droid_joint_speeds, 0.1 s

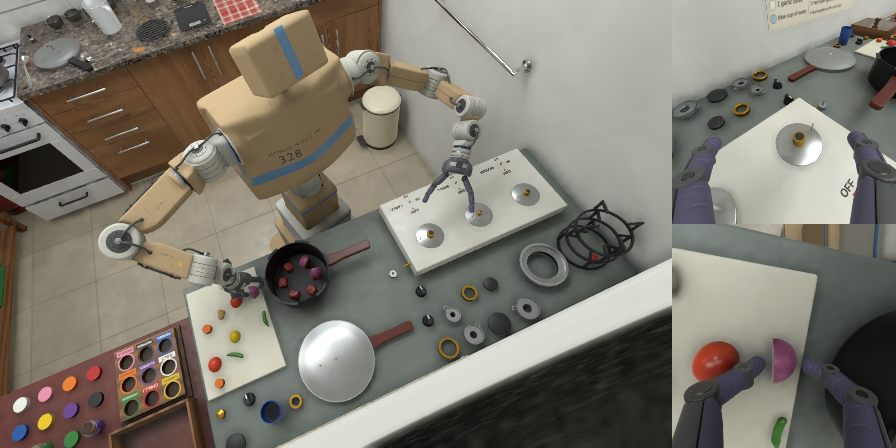R joints 95 79 -126 122 -55 -10 47, 243 -400 832, 2 15 -99, 16 98 15, 37, tips 0 -27 146, 0 27 147. L joints 29 57 -19 100 -59 6 144, 473 271 985, 49 -69 -53, -82 -58 0, 126, tips 0 75 146, 0 -74 147. Torso joints 528. Base. Camera 757 -307 1970, -41 22 -88, 61 79 -8

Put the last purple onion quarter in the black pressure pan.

[0.00, -0.01, 0.00, -0.01, 0.00, 0.01, 0.00, 0.75, 0.000, 0.054, -0.003, 0.000, -0.047, 0.001, 0.01, -0.01, -0.01, -0.01, -0.01, 0.00, 0.00, 0.00, 0.000, 0.000, 0.000, 0.000, 0.000, 0.000, -0.001, 0.000, 0.000, 0.00]
